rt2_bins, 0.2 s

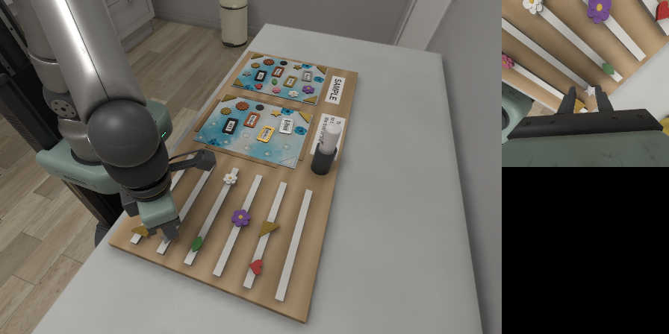R 379 -184 56, 0 0 -100, 70 -71 0, 36. Camera 592 -349 503, -21 59 -78, 94 34 1

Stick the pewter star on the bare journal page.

0 128 118 127 128 129 121 171
